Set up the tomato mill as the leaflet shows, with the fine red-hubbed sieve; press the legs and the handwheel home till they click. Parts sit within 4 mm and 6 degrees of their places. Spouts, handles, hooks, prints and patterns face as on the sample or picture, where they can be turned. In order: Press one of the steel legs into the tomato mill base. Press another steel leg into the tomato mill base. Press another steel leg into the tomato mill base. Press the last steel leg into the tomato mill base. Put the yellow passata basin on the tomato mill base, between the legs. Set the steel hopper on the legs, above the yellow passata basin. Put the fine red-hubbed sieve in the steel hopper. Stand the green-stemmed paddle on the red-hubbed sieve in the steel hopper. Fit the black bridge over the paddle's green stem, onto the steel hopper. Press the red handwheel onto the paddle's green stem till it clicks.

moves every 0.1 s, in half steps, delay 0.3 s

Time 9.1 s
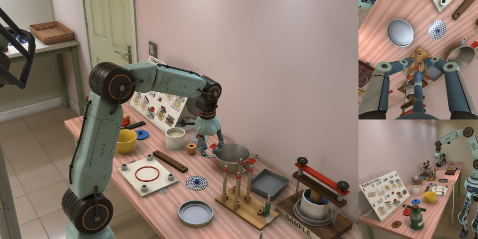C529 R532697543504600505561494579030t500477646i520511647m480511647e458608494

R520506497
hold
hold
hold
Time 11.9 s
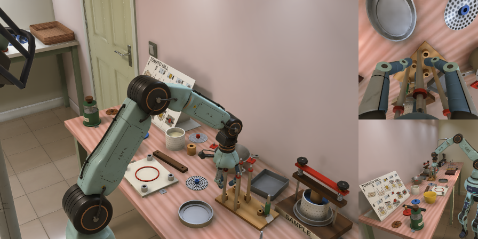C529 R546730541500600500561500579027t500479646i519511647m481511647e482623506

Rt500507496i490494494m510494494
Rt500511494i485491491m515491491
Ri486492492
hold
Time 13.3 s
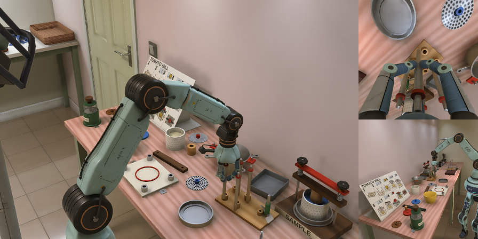C529 R546721542500600500561500579007t500488645i510505646m490506646e477619503

R425484566518478481500
R419496572517476483500
R421500573514478486500
R421500573510478490500
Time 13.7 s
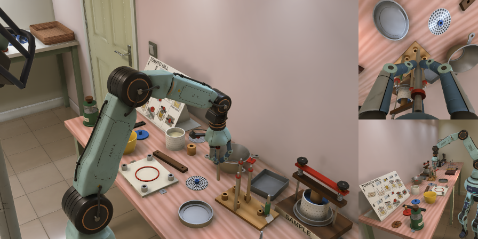C529 R535709552510599510551486585007t500488645i510505646m490506646e463611500

R421500573507478493500
R421500576504476496500
R422500575503476500500
R422504575499476501500
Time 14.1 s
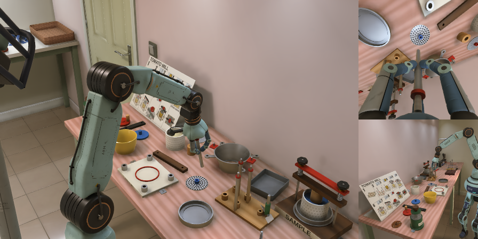C529 R518709568517596521534474590007t500488645i510505646m490506646e453609500

R421508576494478503500
R422510578490478504500
R423512576486476506500
R422518578485476507500
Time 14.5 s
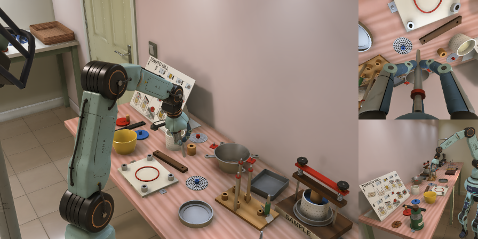C529 R500709584514596524517474595007t500488645i510505646m490506646e450611505

R425520575482478507500
R432520568480480509500
R439520560480482509500
R453516546485486507500i486494492m512492492
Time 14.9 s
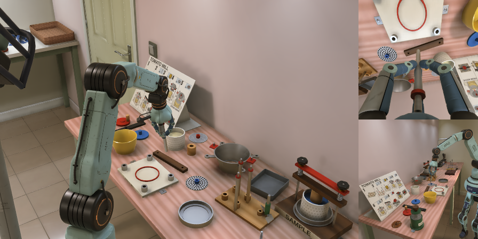C529 R483712601507599514502485599007t500488645i510505646m490506646e450618520

R469512532489490506500
R486504514
hold
R500500500501500501500
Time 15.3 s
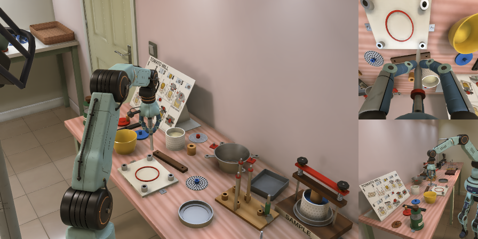C529 R471716612501600501490499599007t500488645i510506646m490506646e449629532

hold
hold
hold
hold
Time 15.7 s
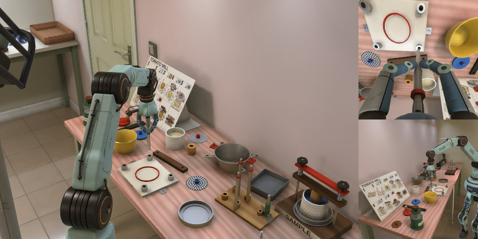C529 R470717613500600500489500599007t500488645i510506646m490506646e449630533

R499514501
R500528503
R499536504
R499532504
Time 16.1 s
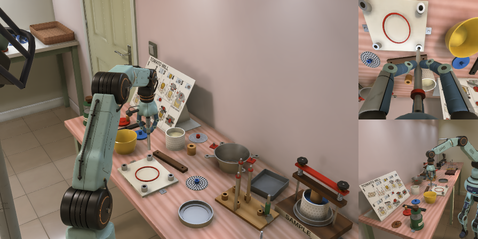C529 R470718613500600500489500599007t500488645i510506646m490506646e449630533

R499520501
hold
hold
hold
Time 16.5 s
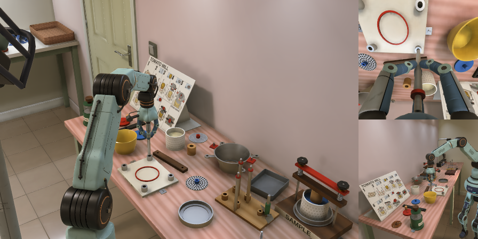C529 R469724614500600500489500599007t500488645i510506646m490506646e449632535

R500502500499500499500
R501504501i487493493m512492493
R501506501
R501508499
R500510497
